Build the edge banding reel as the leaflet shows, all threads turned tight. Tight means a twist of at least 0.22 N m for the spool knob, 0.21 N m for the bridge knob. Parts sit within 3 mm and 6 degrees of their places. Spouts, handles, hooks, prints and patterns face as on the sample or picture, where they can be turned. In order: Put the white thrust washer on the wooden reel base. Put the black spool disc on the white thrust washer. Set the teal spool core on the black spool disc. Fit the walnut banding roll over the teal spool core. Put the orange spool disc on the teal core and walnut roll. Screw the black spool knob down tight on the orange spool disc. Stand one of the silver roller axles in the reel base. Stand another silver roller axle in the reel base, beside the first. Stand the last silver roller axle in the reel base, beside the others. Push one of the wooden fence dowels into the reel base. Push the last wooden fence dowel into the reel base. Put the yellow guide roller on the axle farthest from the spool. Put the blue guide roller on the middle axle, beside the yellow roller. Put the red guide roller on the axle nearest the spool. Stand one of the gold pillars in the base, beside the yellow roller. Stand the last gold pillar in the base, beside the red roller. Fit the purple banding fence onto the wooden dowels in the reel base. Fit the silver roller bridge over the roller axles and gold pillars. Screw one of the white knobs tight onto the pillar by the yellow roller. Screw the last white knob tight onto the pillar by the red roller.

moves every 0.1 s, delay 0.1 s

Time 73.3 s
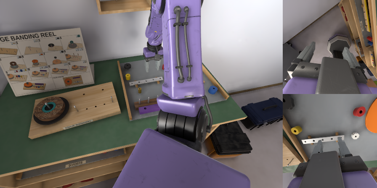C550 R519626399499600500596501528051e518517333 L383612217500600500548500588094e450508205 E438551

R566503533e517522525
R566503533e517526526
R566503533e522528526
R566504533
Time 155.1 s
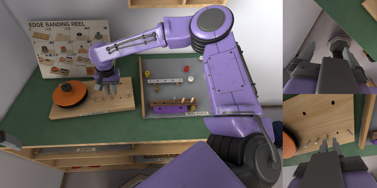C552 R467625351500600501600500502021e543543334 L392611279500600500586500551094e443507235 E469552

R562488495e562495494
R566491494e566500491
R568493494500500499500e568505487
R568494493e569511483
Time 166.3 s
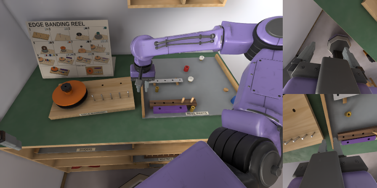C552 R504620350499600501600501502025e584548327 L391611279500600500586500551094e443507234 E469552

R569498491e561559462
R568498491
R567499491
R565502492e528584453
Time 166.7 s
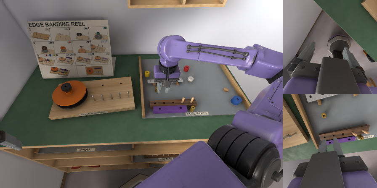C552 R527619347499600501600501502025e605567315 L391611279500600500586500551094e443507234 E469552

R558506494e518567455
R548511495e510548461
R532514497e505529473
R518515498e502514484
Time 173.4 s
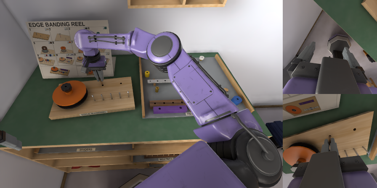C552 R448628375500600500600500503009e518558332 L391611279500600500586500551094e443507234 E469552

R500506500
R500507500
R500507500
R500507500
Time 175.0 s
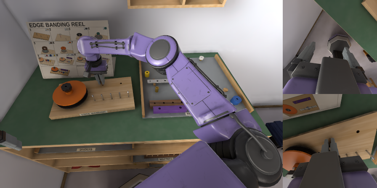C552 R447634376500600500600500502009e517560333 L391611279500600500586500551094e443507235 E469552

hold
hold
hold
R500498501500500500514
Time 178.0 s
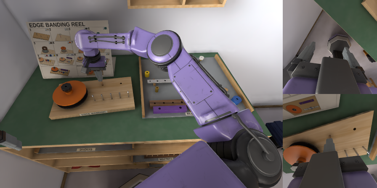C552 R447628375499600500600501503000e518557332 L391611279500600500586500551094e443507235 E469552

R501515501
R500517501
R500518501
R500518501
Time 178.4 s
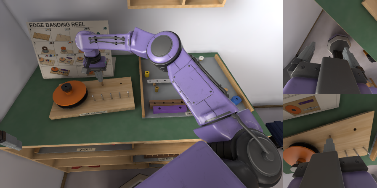C552 R447629376499600501600501502000e517557333 L391611279500600500586500551094e443507235 E469552

R501518501
R501518501
R501519501
R501520501
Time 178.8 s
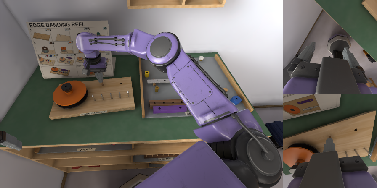C551 R447630376499600501600501502000e517558333 L391611279500600500586500551094e443507236 E469552

R501520501
R501520502
R501520502
hold
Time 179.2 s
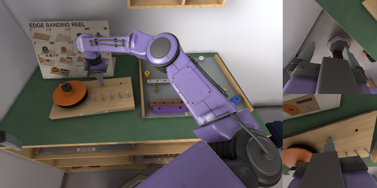C551 R447631376499600501600501502000e517559333 L391611279500600501586500551094e443507236 E469552

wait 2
R501515501
R500510501
R500502500e501501501
R500495500e502499501 L499501503
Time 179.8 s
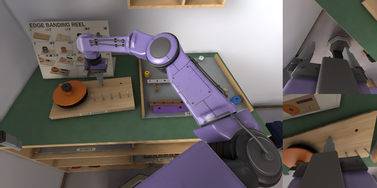C551 R447631376499600501600501502000e517558333 L391611279500600500586500551094e443507236 E469552

R500494500
hold
hold
R500498499
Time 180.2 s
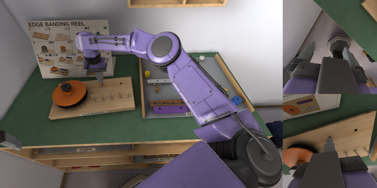C552 R448630375500600500600500503000e518558332 L391611279500600500586500551094e443507234 E469552

hold
hold
R511499499500500500525
R524498498
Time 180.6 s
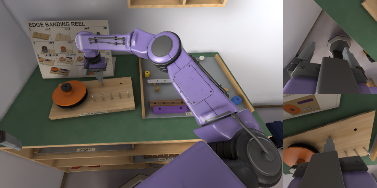C552 R448629375500600500600500503000e518558332 L391611279500600500586500551094e443507234 E469552

R543496498
R557494496
R567494494e567475509
R571493492e570479505
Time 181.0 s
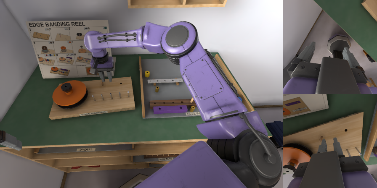C552 R459628374500600501600500503025e530551335 L392611279500600500586500551094e443507234 E469552

R572493491e571484500
R572493490e570488495
R572493488e570493491
R571493486e570498487
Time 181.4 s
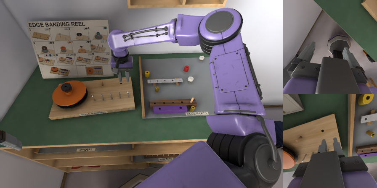C552 R482626371499600501600501503025e553545335 L391611279500600500586500551094e443507234 E469552

R571494484e570503482
R571494483e570510478
R571494481e571519473
R570493480e570529469
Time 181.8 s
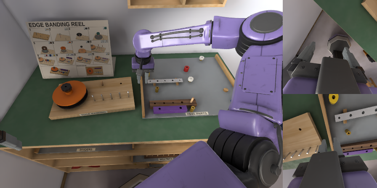C552 R505624367499600501600501503025e577545329 L391612279500600500586500551094e443507235 E469552

R570494478e569543464
R568494477e564568462
R566495475e555594459
R565495473e540603454
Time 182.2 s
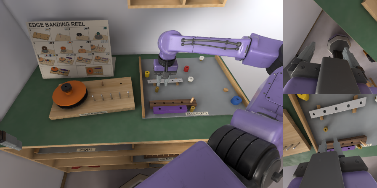C552 R528622360499600501600501502025e601559318 L391612279500600500586500551094e443507235 E469552

R566495473
R566497474
R560502477
R550507480e513526452
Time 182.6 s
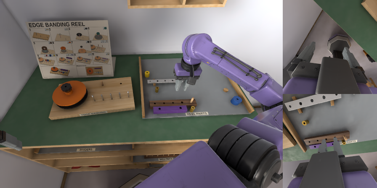C552 R548620350498600500600502503025e612591301 L391612279500600500586500551094e443507234 E469552

R534512486e509511466
R519514493e506503479
R508511497
hold
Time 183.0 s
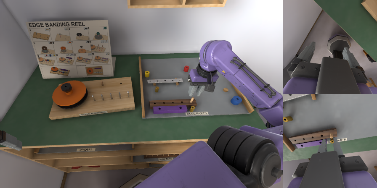C552 R561623345499600500600501503025e615598288 L391611279500600500586500551094e443507235 E469552

hold
R501501500500500499500
hold
hold
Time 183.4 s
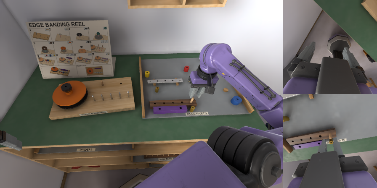C552 R562625345500600500600500503025e616598287 L391612279500600500586500551094e443507235 E469552

hold
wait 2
R501507500
R501514501
R501520501
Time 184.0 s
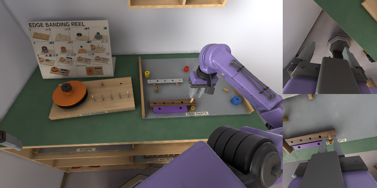C552 R562626345500600500600500503025e616598287 L391612279500600500586500551094e443507235 E469552

R501521501
R501518500
R500514500
R500509500
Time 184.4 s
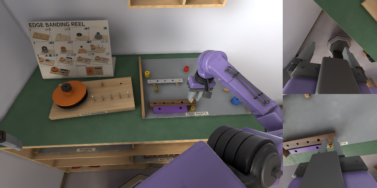C552 R562632345500600500600500503025e614602285 L391612279500600500586500551094e443507235 E469552

hold
hold
R500500500500500500475
hold
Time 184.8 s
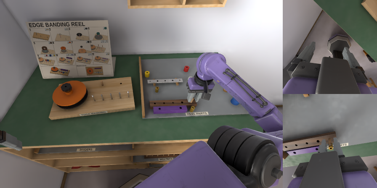C552 R562634345500600500600500503025e614604284 L391612279500600500586500551094e443507235 E469552

hold
hold
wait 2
R500490500e501497503
R499480500e503489507
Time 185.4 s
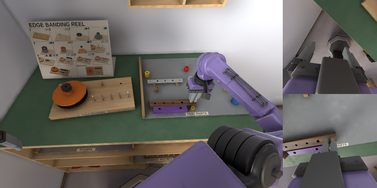C552 R562634345500600500600500503009e614604284 L391612279500600500586500551094e443507235 E469552

R496471500e505481512
R491469501e505475518
R475474503e501470529
R459480505e496466539
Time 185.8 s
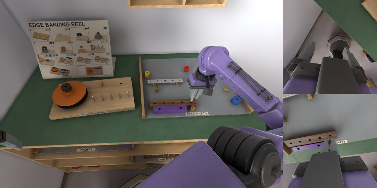C552 R561626345500600500600500503009e615599287 L391612279500600500586500551094e443507235 E469552

R445489507
R437495509
R434499511
R433501514
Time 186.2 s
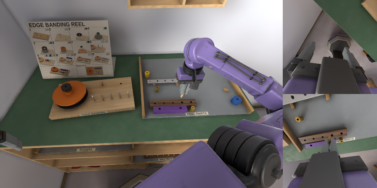C552 R546621347501600499600499503009e613585302 L391612279500600500586500551094e443507235 E469552

R433501517
R433502519
R434501521e440447539
R434501523e436461535
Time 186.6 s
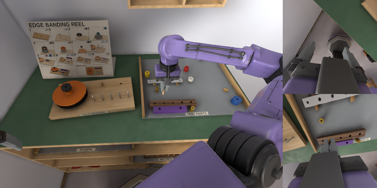C552 R524622353502600499600498502009e600561319 L391612279500600500586500551094e443507235 E469552

R434501525e434472531
R434502526e433481527
R435502529e431488523
R436502531e433495518
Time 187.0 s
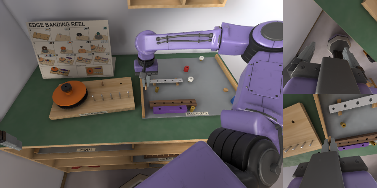C552 R503622361502600499600498502009e579549330 L391612279500600500586500551094e443507235 E469552

R438502533e433501515
R442504534e435507511
R450508531e443512508
R460513526e453515505
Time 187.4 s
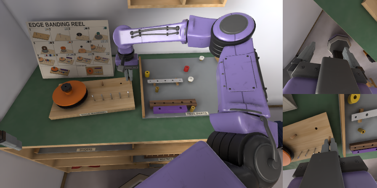C552 R483622371501600499600499503009e556548336 L391611279500600500586500551094e443507234 E469552

R474516517e470514503
R487516510e484511502
hold
R500505502
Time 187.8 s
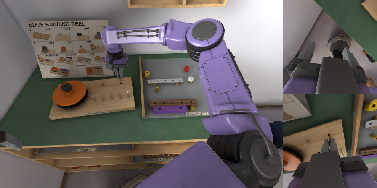C552 R473627378501600499600499503009e544553338 L392612279500600500586500551094e443507234 E469552

R500502501
hold
hold
hold
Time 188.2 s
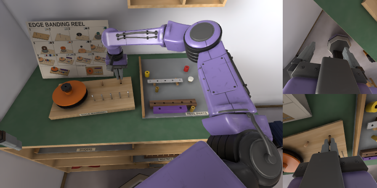C552 R472628378500600500600500503009e543553338 L391611279500600500586500551094e443507234 E469552

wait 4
R500501499
R500503499
R501505500
R501506500
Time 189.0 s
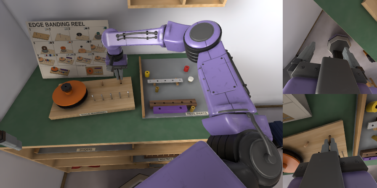C552 R472629378500600500600500503009e543554338 L391611279500600500586500551094e443507234 E469552

R500506500
R500506500
R500506500
R501508501
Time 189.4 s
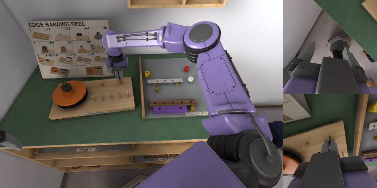C552 R472631378500600500600500503009e543554338 L391611279500600500586500551094e443507235 E469552

R501509501
R501511501
R501512501
R501513501
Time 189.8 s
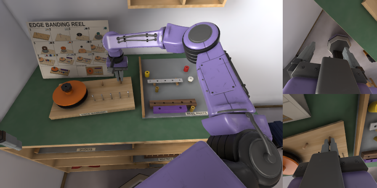C552 R472632379500600500600500503009e543555339 L391611279500600500586500551094e443507235 E469552

R501514501
R501516500
R501516500
R501516500
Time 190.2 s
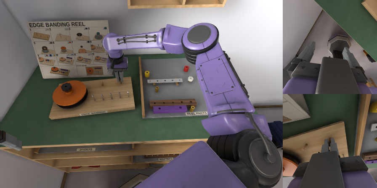C552 R472633379500600501600500503009e542555339 L391611279500600500586500551094e443507235 E469552

R500501501500500500500
hold
hold
R500499501500500500500
